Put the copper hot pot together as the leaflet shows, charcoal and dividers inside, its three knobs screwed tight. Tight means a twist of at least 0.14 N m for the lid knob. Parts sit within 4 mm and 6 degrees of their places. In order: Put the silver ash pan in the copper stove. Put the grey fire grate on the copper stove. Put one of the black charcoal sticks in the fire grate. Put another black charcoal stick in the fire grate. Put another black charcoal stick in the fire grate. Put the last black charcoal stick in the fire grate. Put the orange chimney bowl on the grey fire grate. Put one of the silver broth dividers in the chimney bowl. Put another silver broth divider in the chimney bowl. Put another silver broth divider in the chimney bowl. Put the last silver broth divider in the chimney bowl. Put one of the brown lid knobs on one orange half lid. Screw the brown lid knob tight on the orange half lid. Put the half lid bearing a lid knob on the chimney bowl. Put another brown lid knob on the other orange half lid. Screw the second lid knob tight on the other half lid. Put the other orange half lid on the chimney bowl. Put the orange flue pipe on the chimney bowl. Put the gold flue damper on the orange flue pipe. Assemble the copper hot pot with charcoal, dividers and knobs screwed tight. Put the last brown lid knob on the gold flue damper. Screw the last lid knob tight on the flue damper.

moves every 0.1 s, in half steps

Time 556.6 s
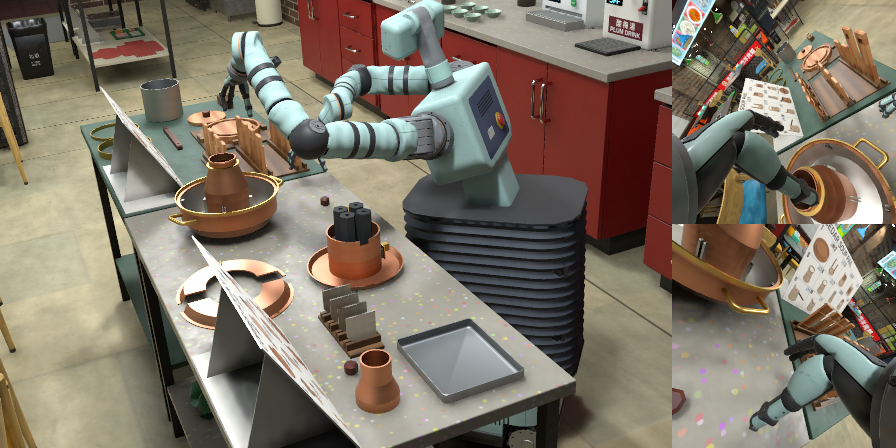C526 R465713783500600500405500533081t513489603i518589604m504590605e507671848 L426657748500600501564501423081t513511603i518411604m503410606e474655681

hold
hold
hold
hold
hold
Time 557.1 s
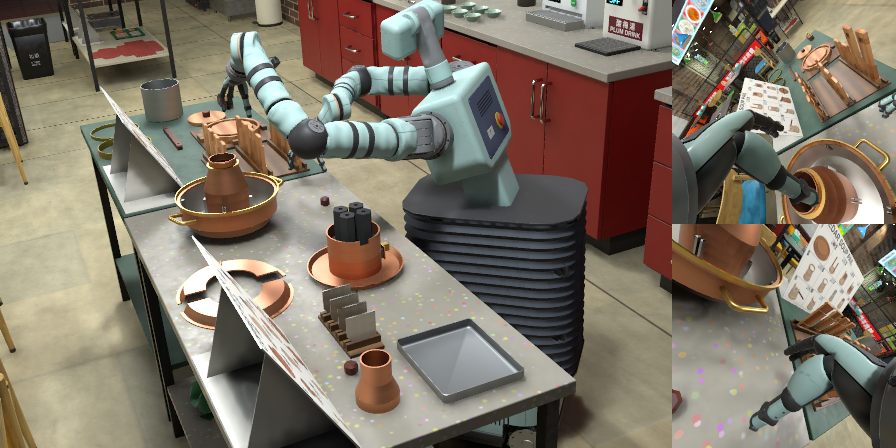C526 R464714784500600500406500533081t513489603i518589604m504590605e507672849 L425658750501600500564500423081t513511603i518411604m503410606e474655681

hold
hold
hold
hold
hold
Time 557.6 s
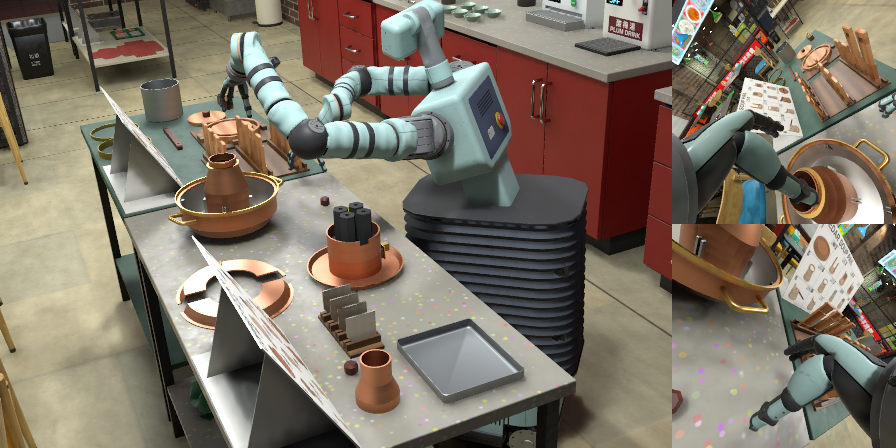C526 R464714784500600500406500533081t513489603i518589604m504590605e507672849 L425658749501600501564500423081t513511603i518411604m503410606e474655681

hold
hold
hold
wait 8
B496504500
B487514501
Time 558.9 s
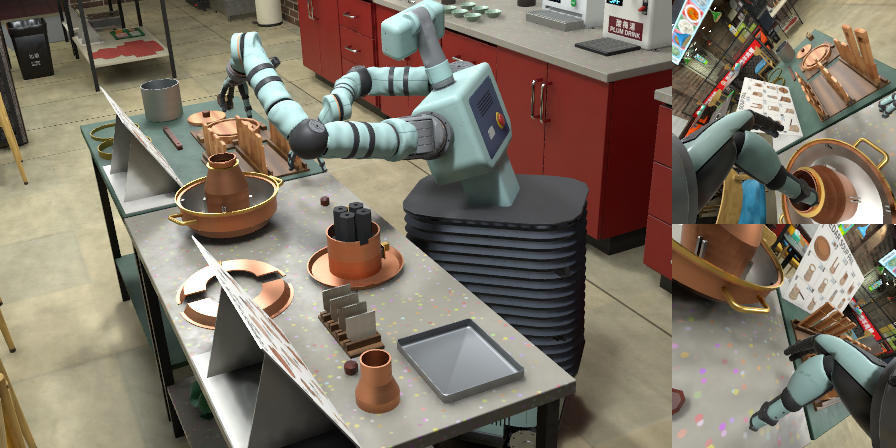C526 R465714783500600499406501533081t513489603i518589604m504590605e508672848 L426658749501600500564499423081t513511603i518411604m503410606e474655680

B478523501
B475526501
B480521501
B490510501
hold
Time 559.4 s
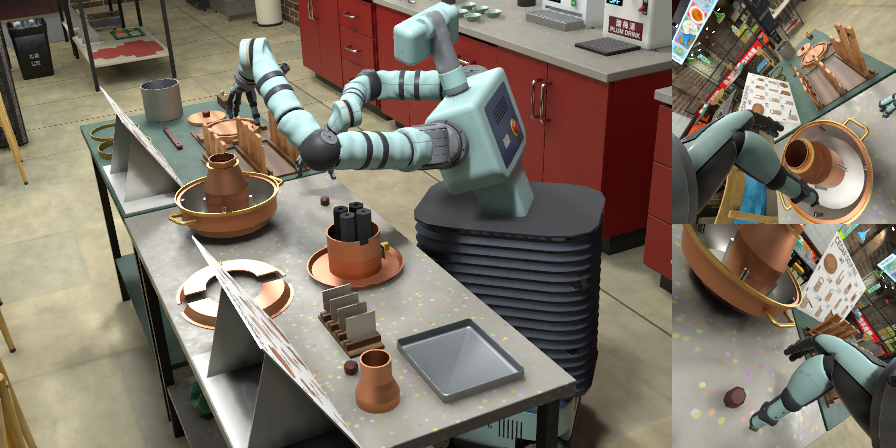C526 R470713768500600501405500532081t513489603i518589604m504590605e513672834 L432657732500600501564501424081t513511603i518411604m503410606e480655666

hold
hold
hold
hold
hold
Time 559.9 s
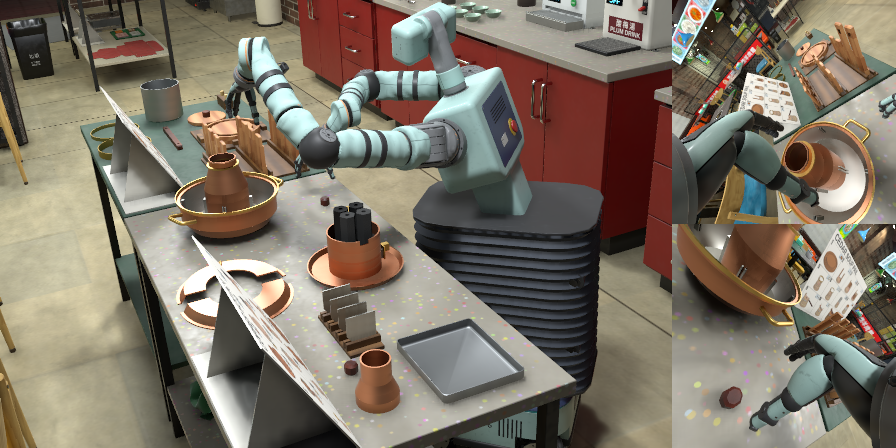C526 R470713769500600500405500532081t513489603i518589604m504590605e512672834 L431657733500600501564500423081t513511603i518411604m503410606e480655666

hold
hold
hold
hold
hold
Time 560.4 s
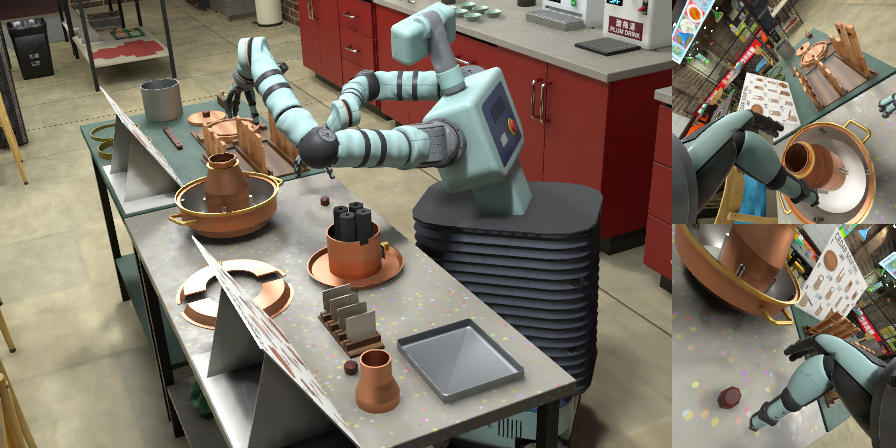C526 R470714769500600500405500532081t513489603i518589604m504590605e512672834 L431658734501600501564500423081t513511603i518411604m503410606e480655666

hold
hold
B503497500
B512489501
B522480501
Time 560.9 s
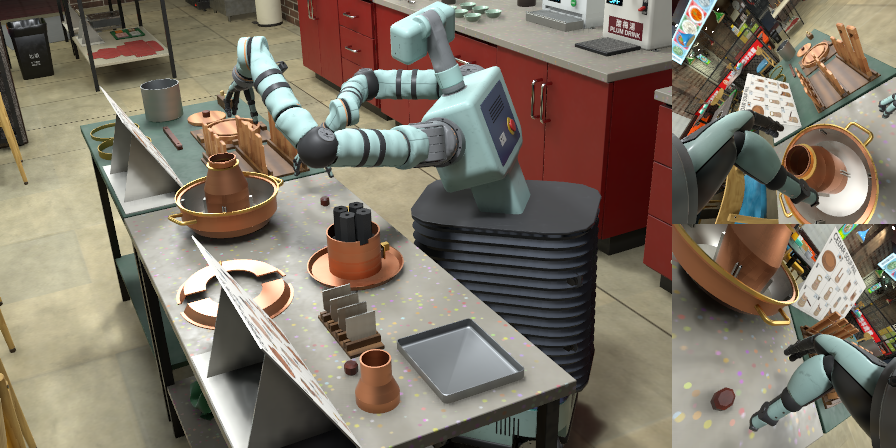C526 R469713771500600501405500532081t513489603i518589604m504590605e511672837 L430657735500600501564501424081t513511603i518411604m503410606e478655669

B526476501
B522479501
B512489501
hold
hold
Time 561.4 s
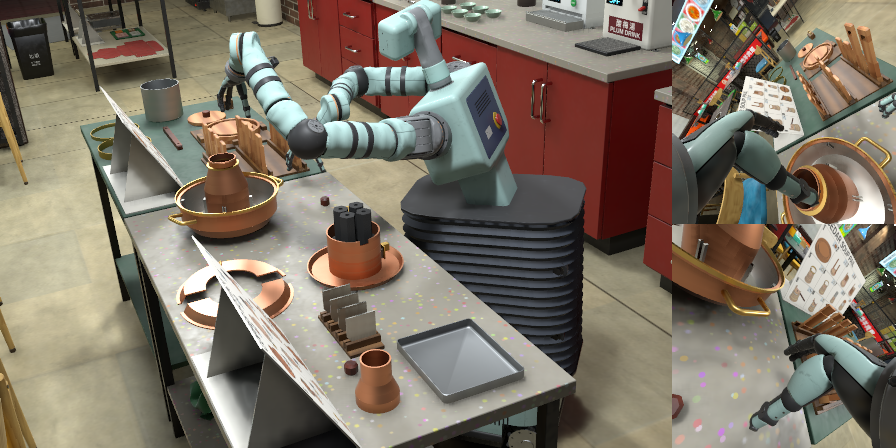C526 R464713782500600500405500532081t513489603i518589604m504590605e506671847 L425657747500600501565500424081t513511603i518411604m503410606e474655679

hold
hold
hold
hold
hold
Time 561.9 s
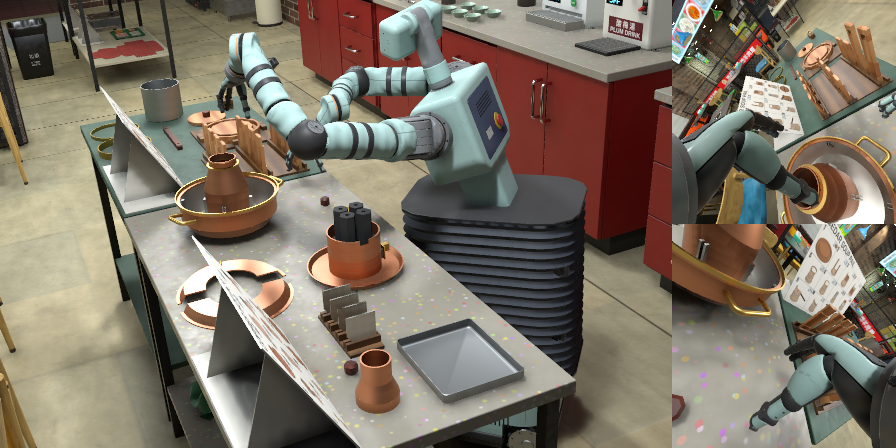C526 R463714783500600500405500532081t513489603i518589604m504590605e506672847 L425658748501600500565500424081t513511603i518411604m503410606e474655680

hold
hold
hold
hold
hold
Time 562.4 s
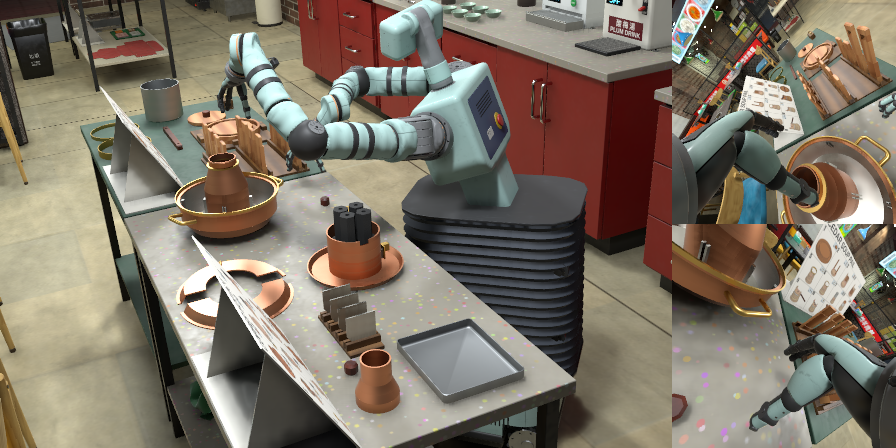C526 R463714782500600500405500532081t513489603i518589604m504590605e506672847 L425658747501600500565500424081t513511603i518411604m503410606e474655680

hold
hold
hold
hold
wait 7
B496504500
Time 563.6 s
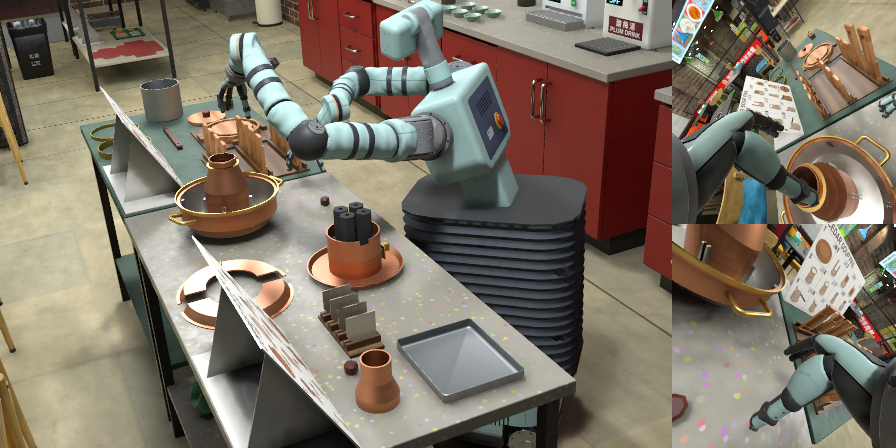C526 R463714782500600500405500532081t513489603i518589604m504590605e506672847 L425658747501600500565500424081t513511603i518411604m503410606e474655679

B487512500
B478521499
B475524499
B480519500
B490509500
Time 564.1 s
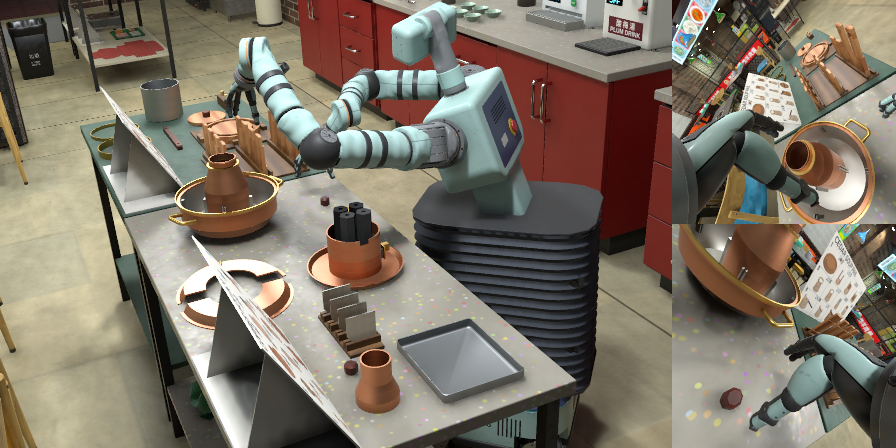C526 R470713767500600501405499532081t513489603i518589604m504590605e511672834 L432657732500600502565501424081t513511603i518411604m503410606e480655667

hold
hold
hold
hold
hold
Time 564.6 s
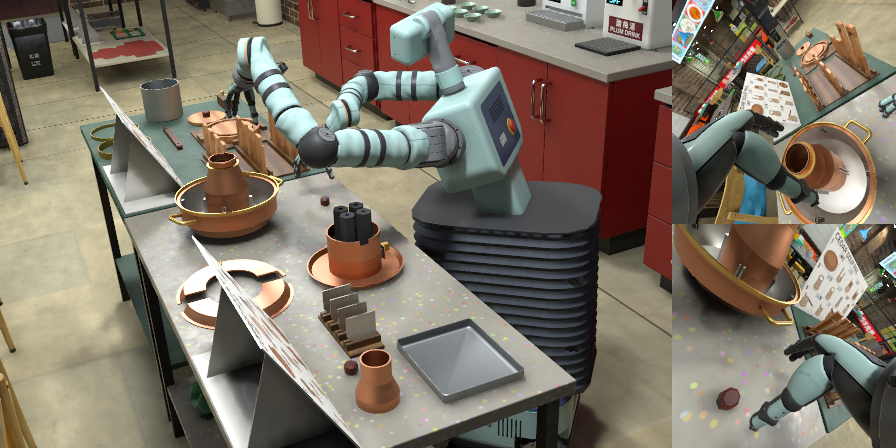C526 R470714769500600500405500532081t513489603i518589604m504590605e512672834 L431657734500600501564500424081t513511603i518411604m503410606e480655666

hold
hold
hold
hold
hold
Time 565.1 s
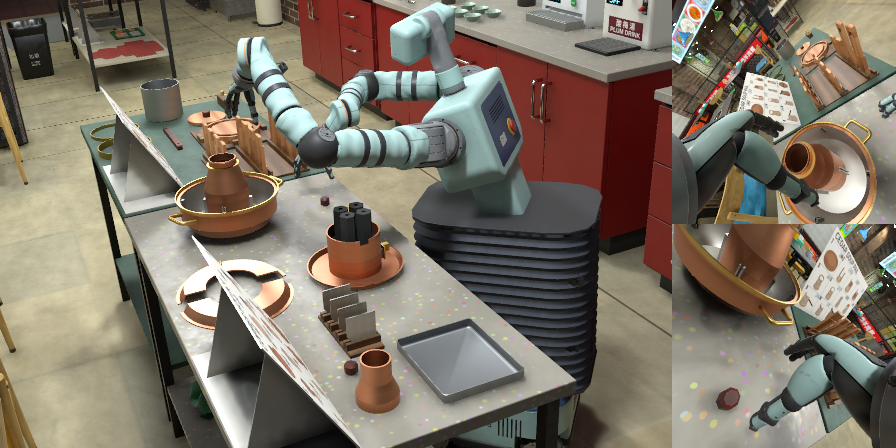C526 R469714769500600500405500532081t513489603i518589604m504590605e512672834 L431658734501600501564500424081t513511603i518411604m503410606e480655666

hold
hold
B501499500
B509492500
B519482500
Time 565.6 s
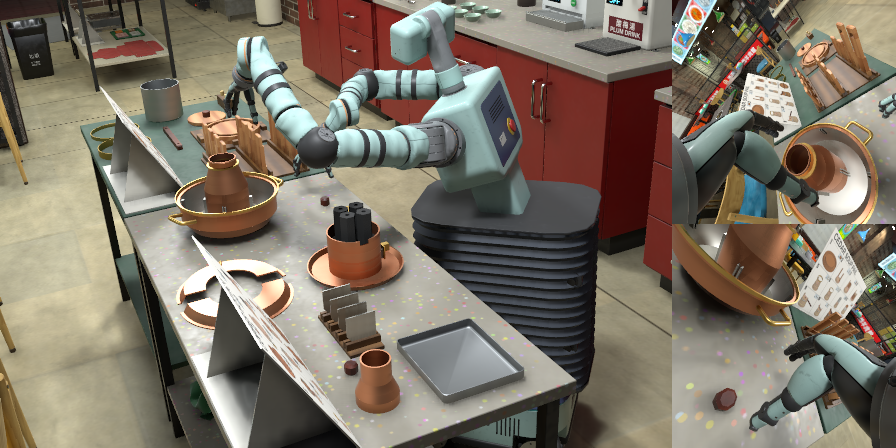C526 R468713771500600501405500532081t513489603i518589604m504590605e511672836 L430657736500600501565501424081t513511603i518411604m503410606e479655669

B525477501
B523478501
B515486500
hold
hold
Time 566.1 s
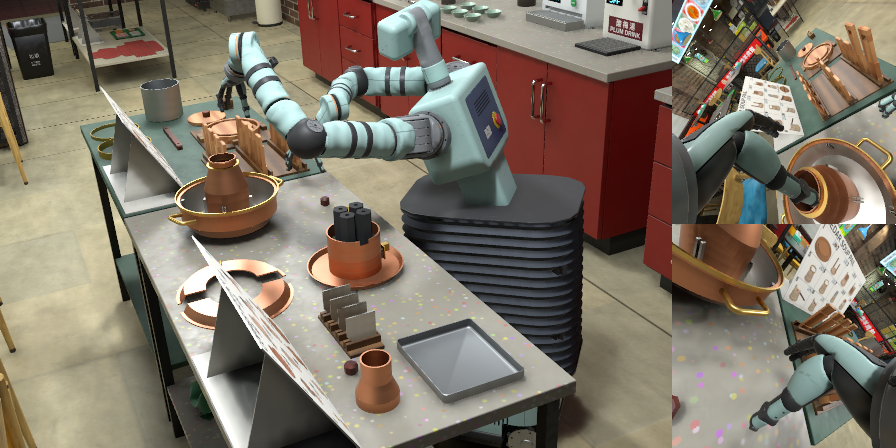C526 R463714783500600500405500532081t513489603i518589604m504590605e505672847 L425658748500600500565500424081t513511603i518411604m503410606e474655680

hold
hold
hold
hold
hold
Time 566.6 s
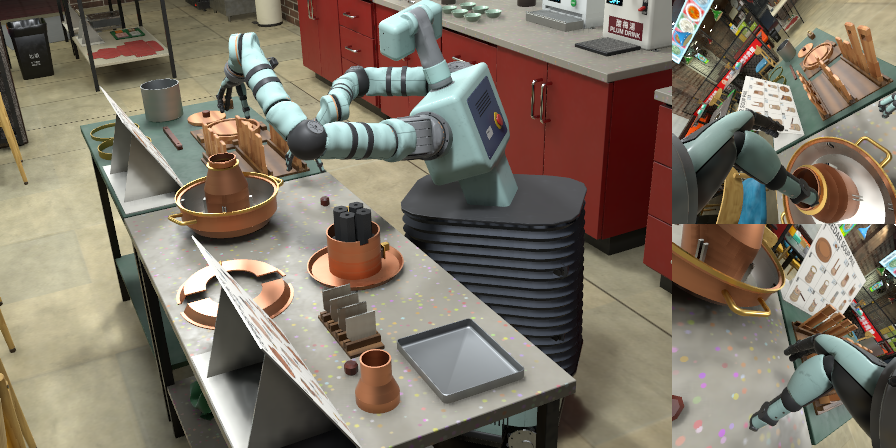C526 R463714783500600500405500532081t513489603i518589604m504590605e506672848 L424658748501600500565500424081t513511603i518411604m503410606e473655680

hold
hold
hold
hold
hold
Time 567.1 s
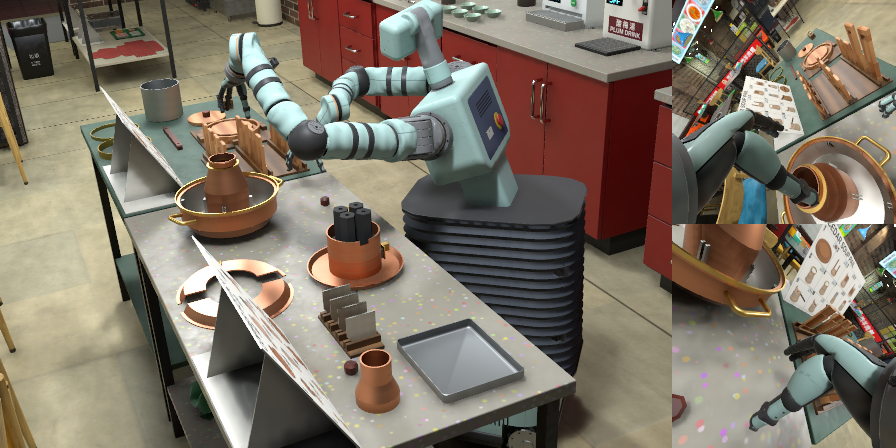C526 R463714783500600500405500532081t513489603i518589604m504590605e506672847 L425658748501600500565500424081t513511603i518411604m503410606e474655680

hold
hold
hold
hold
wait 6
B499501500
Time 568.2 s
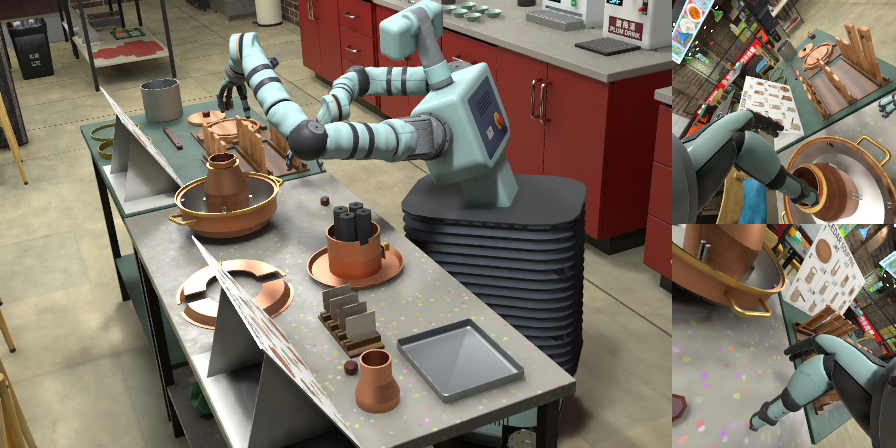C526 R463714783500600500405500532081t513489603i518589604m504590605e506672847 L425658747501600501565500424081t513511603i518411604m503410606e474655680

B493507499
B484517499
B476525498
B475526498
B482519499
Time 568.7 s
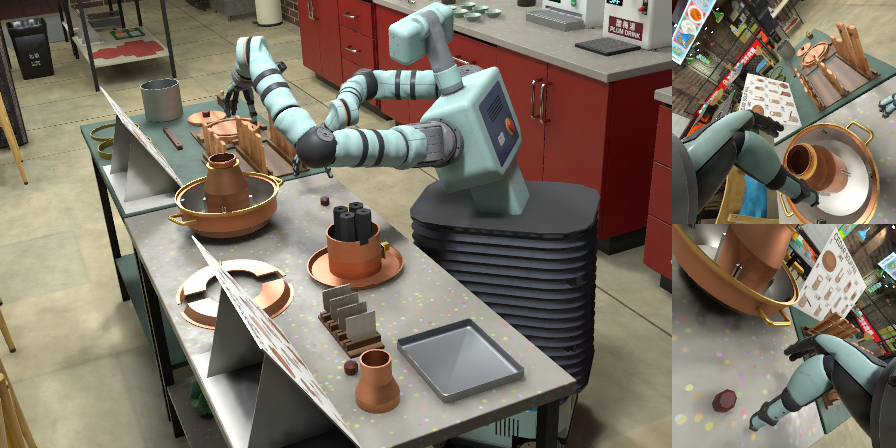C526 R469713768500600501405499533081t513489603i518589604m504590605e511672835 L431657733500600501564501423081t513511603i518411604m503410606e478655668

hold
hold
hold
hold
hold
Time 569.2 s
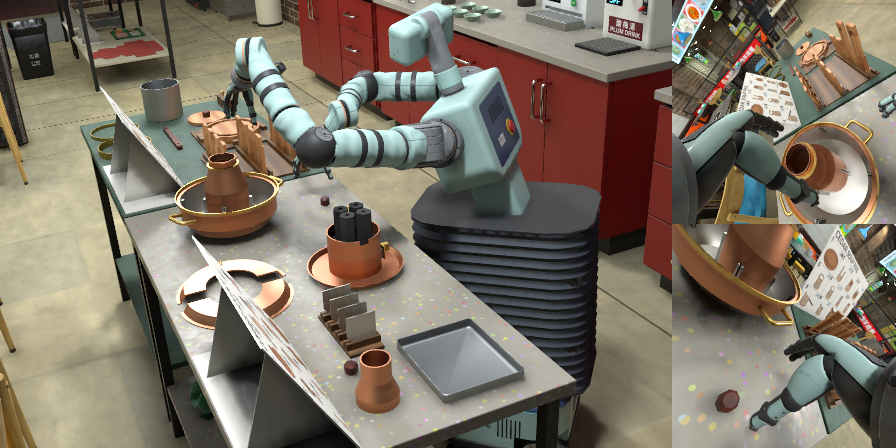C526 R469714770500600499406501533081t513489603i518589604m504590605e512672833 L430658735501600500564500423081t513511603i518411604m503410606e479655666

hold
hold
hold
hold
hold
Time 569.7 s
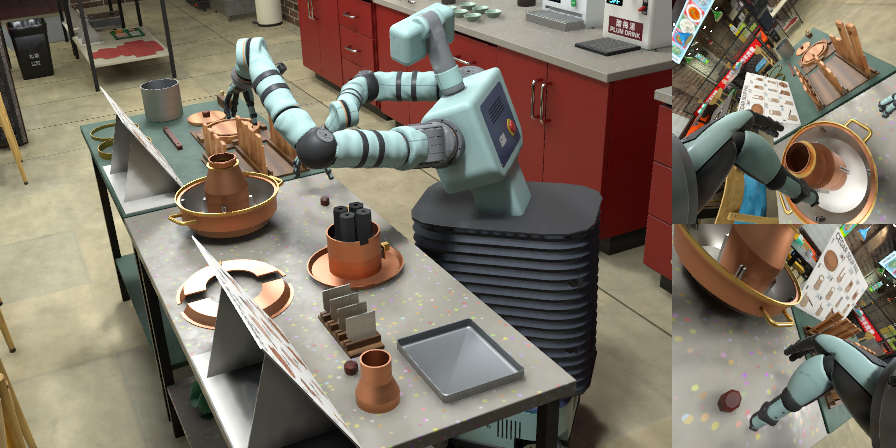C526 R469714769500600500405500533081t513489603i518589604m504590605e512672833 L430658734501600500564500423081t513511603i518411604m503410606e479655666

hold
hold
hold
B505494500
B513484500
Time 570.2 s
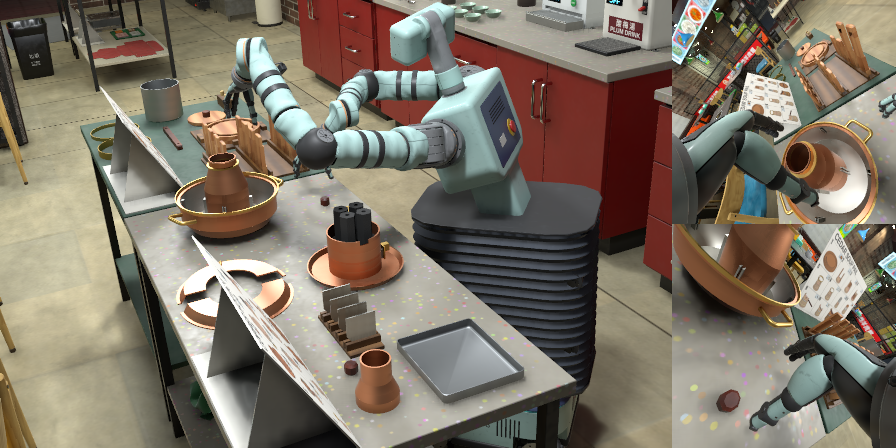C526 R469713770500600501405500533081t513489603i518589604m504590605e511672834 L430657735500600501564501423081t513511603i518411604m503410606e478655667

B520475501
B522472500
B518478500
B509490500
hold
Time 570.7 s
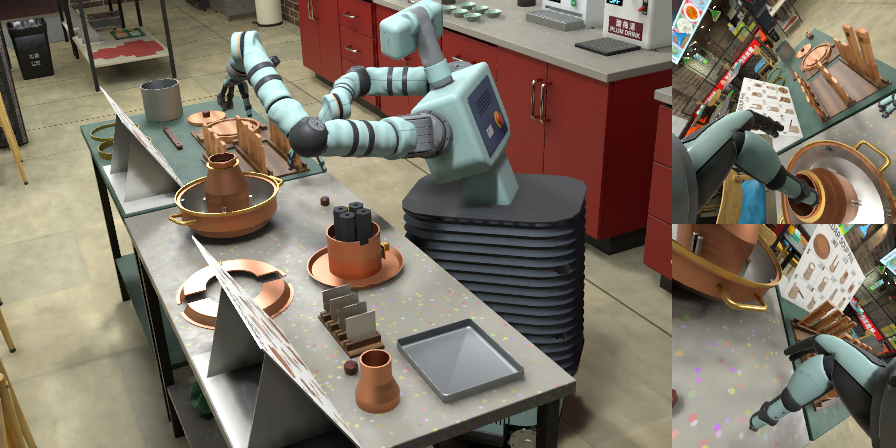C526 R464714785500600499405501533081t513489603i518589604m504590605e507672848 L426658750501600500564499423081t513511603i518411604m503410606e475655680

hold
hold
hold
hold
hold
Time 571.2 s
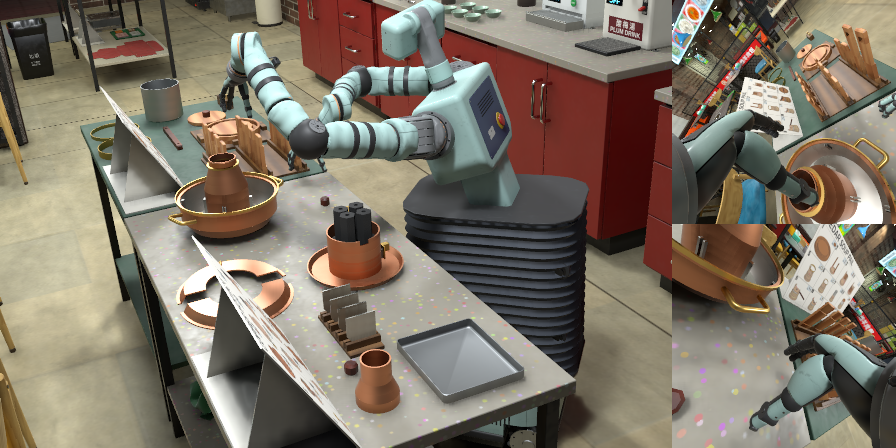C526 R464714784500600500405500533081t513489603i518589604m504590605e507672848 L426658749501600500564500423081t513511603i518411604m503410606e474655681

hold
hold
hold
R502498503
hold
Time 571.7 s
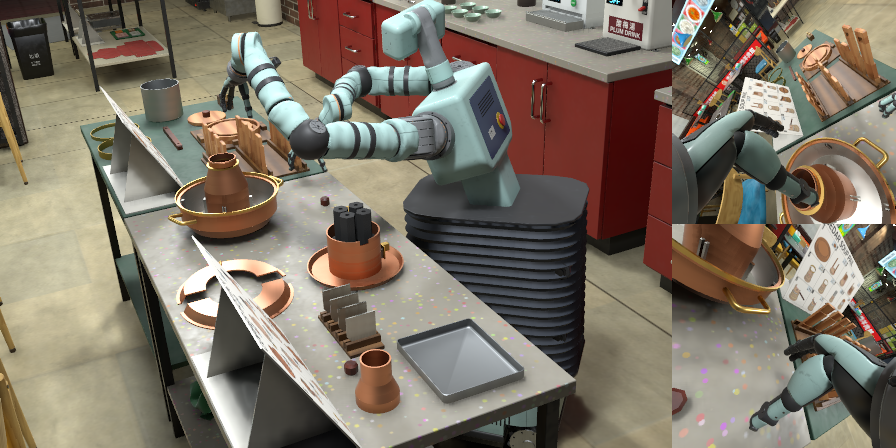C526 R465714783500600500405500533081t513489603i518589604m504590605e507672848 L426658748501600500564500423081t513511603i518411604m503410606e474655680

hold
R503496501
hold
hold
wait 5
B499501500
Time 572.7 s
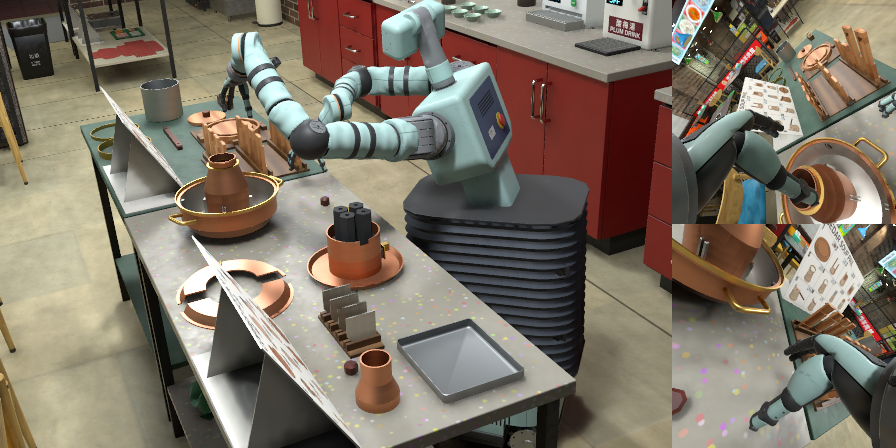C526 R465714783500600500405500533081t513489603i518589604m504590605e507672848 L426658748501600501564500423081t513511603i518411604m503410606e474655680

B493508500
B484519501
B478526501
B478526501
B485517501
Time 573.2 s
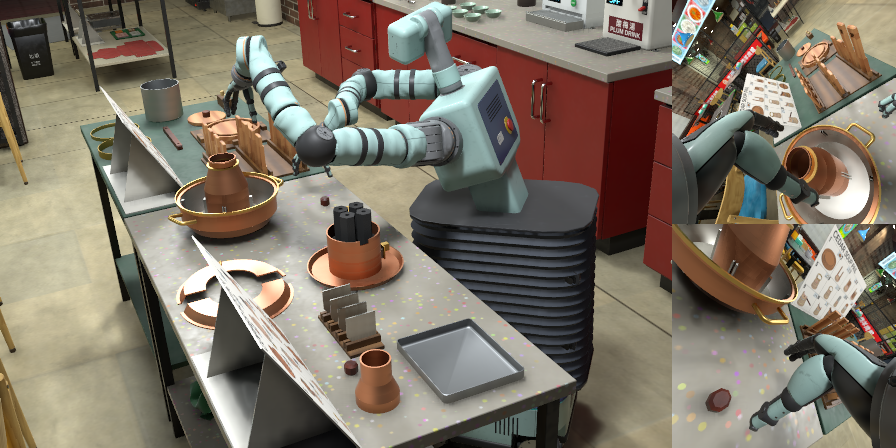C526 R469713770500600500405500532081t513489603i518589604m504590605e511672835 L430657734500600501564501424081t513511603i518411604m503410606e479655667

hold
hold
hold
hold
hold
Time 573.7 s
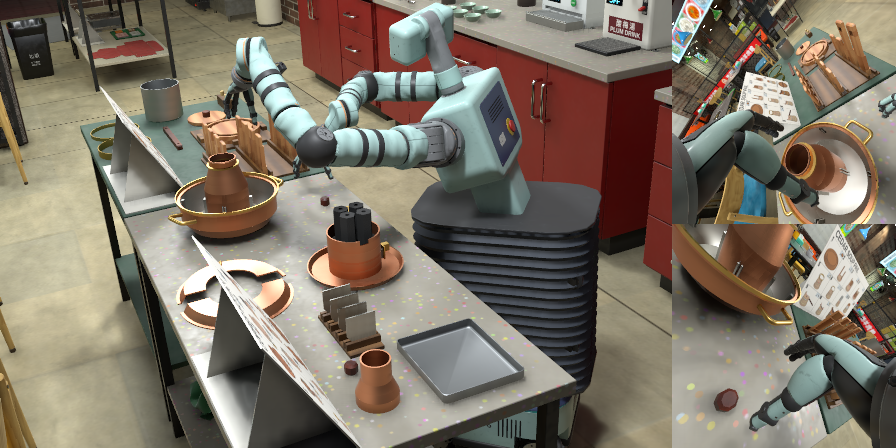C526 R469714770500600499405501532081t513489603i518589604m504590605e512672834 L430658735501600500564499423081t513511603i518411604m503410606e479655666

hold
hold
hold
hold
hold
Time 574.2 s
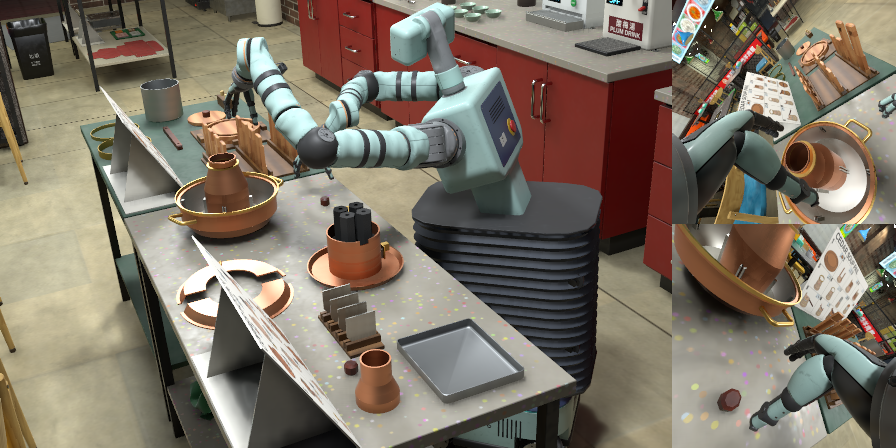C526 R469714769500600500405500532081t513489603i518589604m504590605e512672834 L430658734501600500564500424081t513511603i518411604m503410606e479655666

hold
hold
hold
B504496500
B513486500
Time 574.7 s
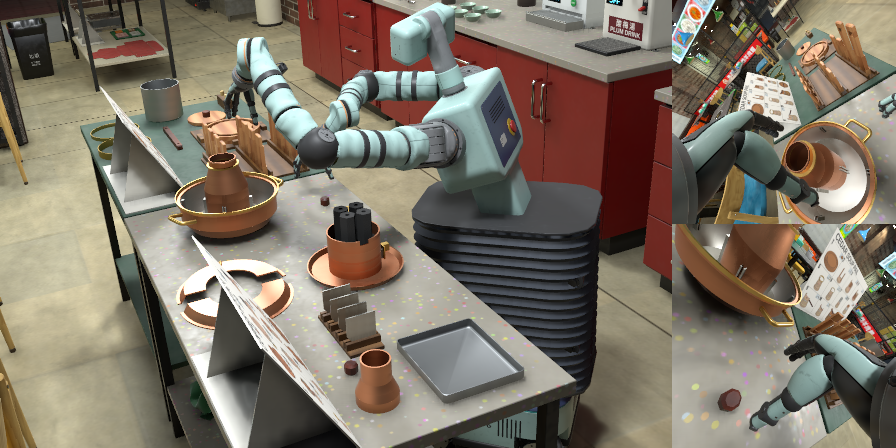C526 R469714769500600500405500532081t513489603i518589604m504590605e511672834 L430658734500600501564500424081t513511603i518411604m503410606e479655667

B522477500
B524476499
R500500507 B518482499
hold
hold
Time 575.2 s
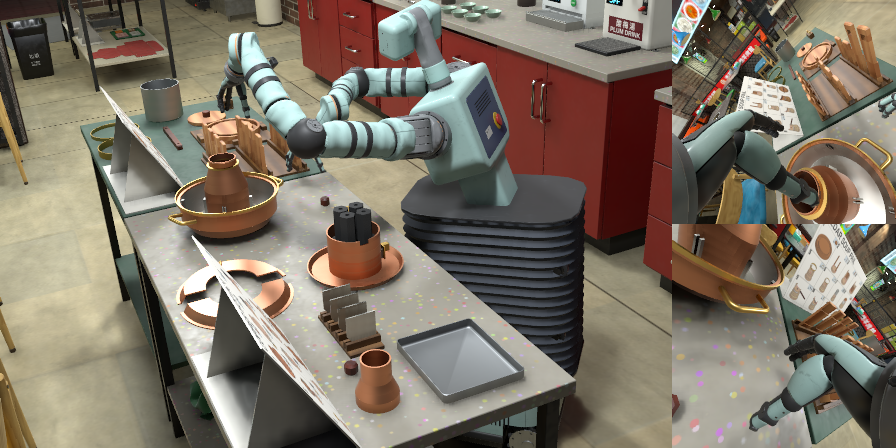C526 R463715784501600499405501532081t513489603i518589604m504590605e506672847 L424658750501600500564499423081t513511603i518411604m503410606e474655679

hold
hold
hold
L498500511
hold
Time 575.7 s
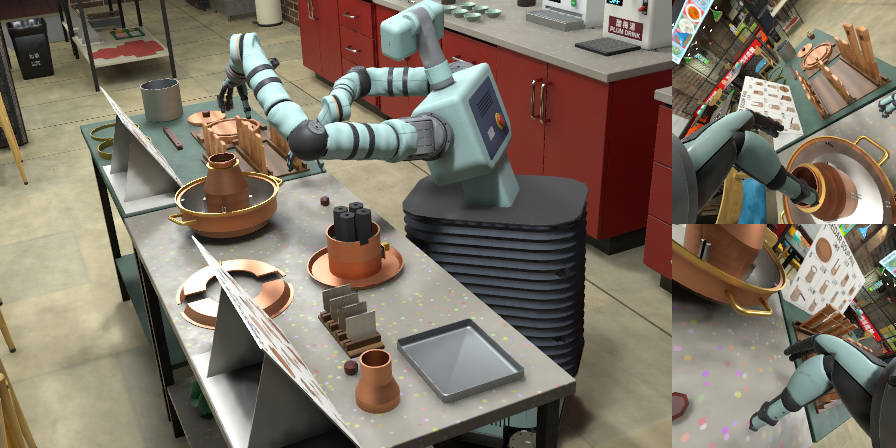C526 R464714783500600500405500532081t513489603i518589604m504590605e507672847 L425658748501600500564500423081t513511603i518411604m503410606e474655679

hold
hold
hold
hold
hold
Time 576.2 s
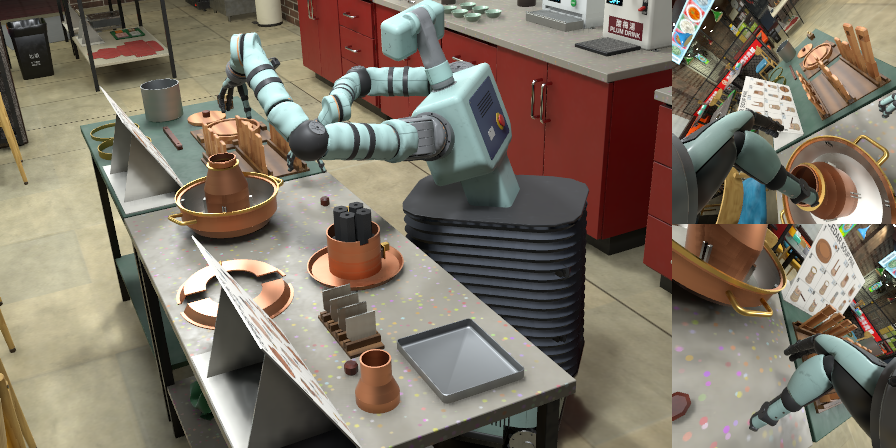C526 R464714782500600500405500532081t513489603i518589604m504590605e507672847 L425658747501600500564500423081t513511603i518411604m503410606e474655679

hold
hold
hold
hold
hold
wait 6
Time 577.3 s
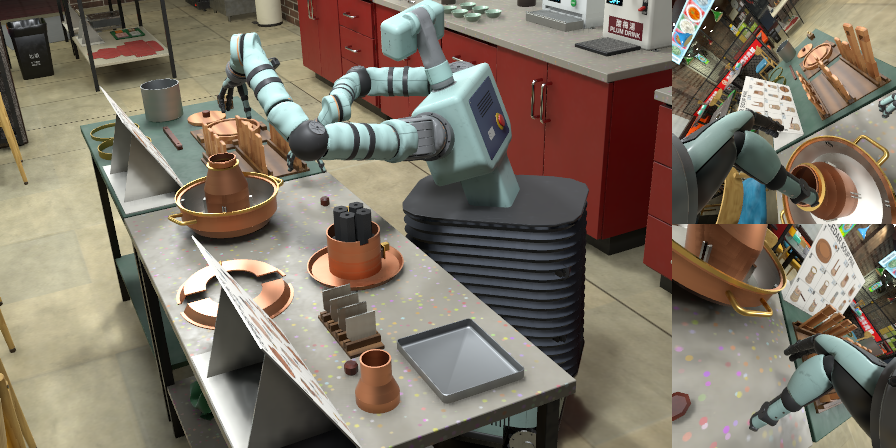C526 R464714782500600500405500532081t513489603i518589604m504590605e507672847 L425658747501600501564500423081t513511603i518411604m503410606e474655679

B499501500
B492507500
B482516501
B476521501
B477520501
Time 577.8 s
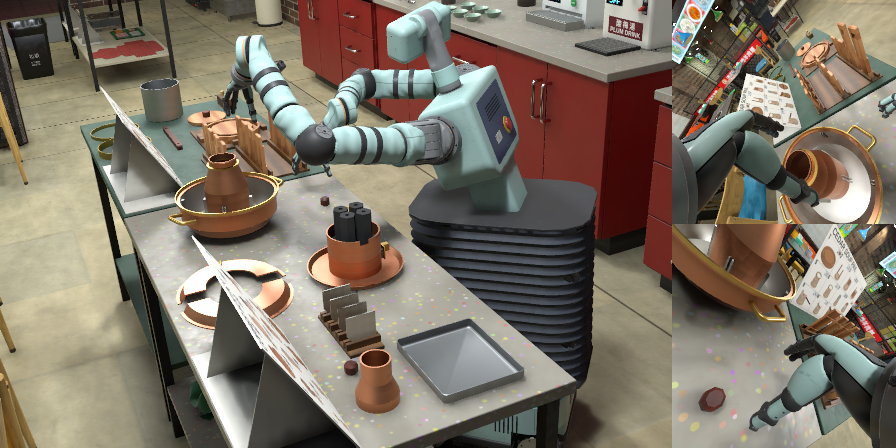C526 R469713772500600500405500532081t513489603i518589604m504590605e510672838 L430657736500600501565500424081t513511603i518411604m503410606e478655670

B486512501
hold
hold
hold
hold
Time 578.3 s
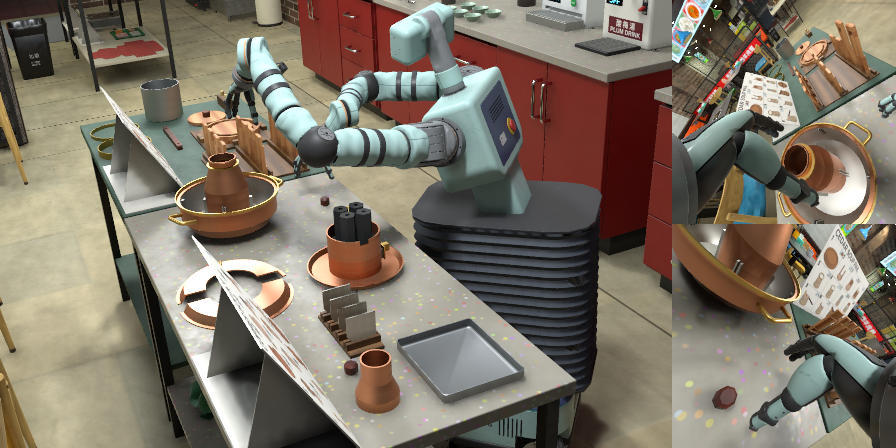C526 R469714771500600499405501532081t513489603i518589604m504590605e512672835 L431658736501600500565499424081t513511603i518411604m503410606e480655667

hold
hold
hold
hold
hold
